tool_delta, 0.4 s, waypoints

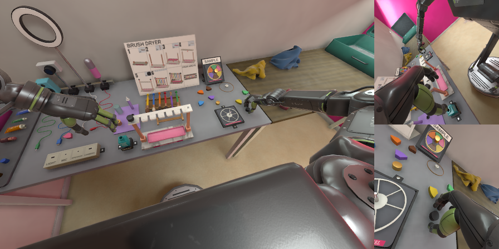R 387 605 523, 0 100 0, -7 0 100, 41, tips 15 19 124, 24 74 125, 6 74 125, -10 40 66, -22 39 60. L -282 342 207, 0 100 1, -97 0 -23, 70, tips 15 -4 124, 24 -89 125, 7 -90 125, -10 -40 66, -22 -39 59. Base. Head -16 56. Camera 624, 0 83 55, 100 0 0

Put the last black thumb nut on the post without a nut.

R500500504500500500499t500500500i500500500m500500500r500500500l500500500 L500500500500500500501t500500500i500499500m500499500r500500500l500500500 B500500500
